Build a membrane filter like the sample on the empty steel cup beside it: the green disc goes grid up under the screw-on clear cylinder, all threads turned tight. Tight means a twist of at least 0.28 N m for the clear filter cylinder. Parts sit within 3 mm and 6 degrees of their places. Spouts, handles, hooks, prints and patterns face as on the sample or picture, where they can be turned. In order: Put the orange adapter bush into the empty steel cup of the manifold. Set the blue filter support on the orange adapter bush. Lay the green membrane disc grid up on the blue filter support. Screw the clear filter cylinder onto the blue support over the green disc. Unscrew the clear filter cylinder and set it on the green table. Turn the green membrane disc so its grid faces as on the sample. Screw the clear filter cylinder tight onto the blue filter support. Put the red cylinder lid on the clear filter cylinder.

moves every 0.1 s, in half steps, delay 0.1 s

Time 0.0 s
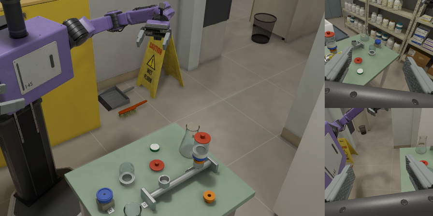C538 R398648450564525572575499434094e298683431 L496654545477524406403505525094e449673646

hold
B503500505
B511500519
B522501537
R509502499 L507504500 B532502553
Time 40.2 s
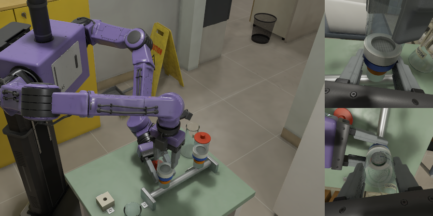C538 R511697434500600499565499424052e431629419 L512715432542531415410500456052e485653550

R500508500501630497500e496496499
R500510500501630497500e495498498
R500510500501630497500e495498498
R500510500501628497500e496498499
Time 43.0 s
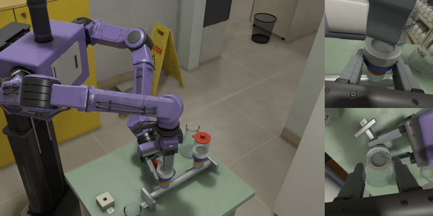C538 R511697434501600500486500599052e430625421 L512715432542531415410500455052e485653550

hold
hold
R504510499498518501500
R504510499500536500500
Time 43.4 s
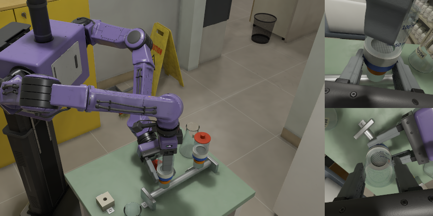C538 R511697434501600500490500600052e430625421 L512715432542531415410500455052e485653550

R501512504501548502500e509460545
R501512504501550502500e519422599
R503512501501552502500e527412635
R502510499501552502500e530434638
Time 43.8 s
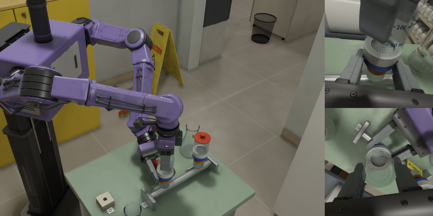C538 R511698434501600500518500598052e432615433 L512715432542531415410500455052e485653550

R504510499501540502500e524464602
Re516486558
hold
hold
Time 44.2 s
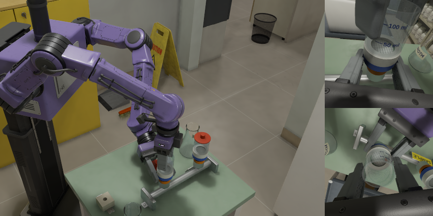C538 R511698434501600500535500594052e435610446 L512715432542531415411500455052e485653550

hold
R502506499
R502504499500500500511
hold
hold
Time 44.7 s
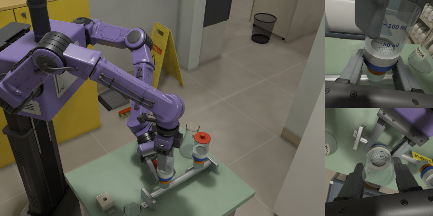C538 R511698434501600500535500594063e435610446 L512715432542531415411500455052e485653550

hold
R503502497501494502500
R503502497501456502500
R503502497500414500500
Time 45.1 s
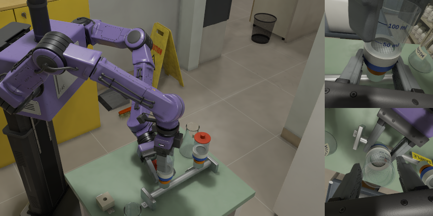C538 R511698434500600500522500598063e435610446 L512715432542531415410500455052e485653549

R501502497500382500500
R501502497498376501500
R501502497498410501500
hold
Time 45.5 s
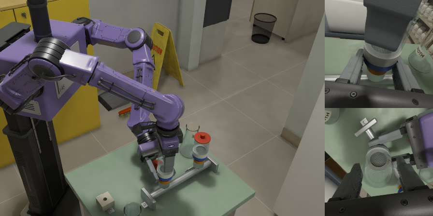C538 R511698434501600499463501593063e433612440 L512715432542531415410500455052e485653550

hold
R504502499500498500483
hold
hold
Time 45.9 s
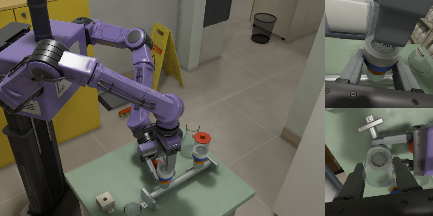C538 R511698434501600499457501590052e433612439 L512715432542531415410500455052e485653550

hold
R502504499
R502506499
R502508499503504501500
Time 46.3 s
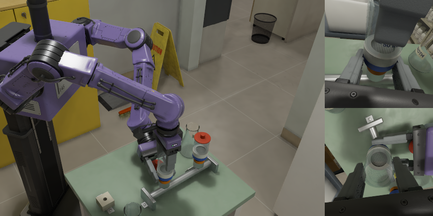C538 R511698434501600499457501590052e433612439 L512715432542531415410500455052e485653550

R502508499503526501500
R502508499502552499500
R502508499502570499500e506494523
R502508499502574499500
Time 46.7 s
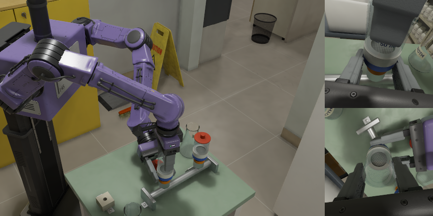C538 R511698434501600499479501598052e434611441 L512715432542531415410500455052e485653549

R502508499503554501500
hold
hold
hold
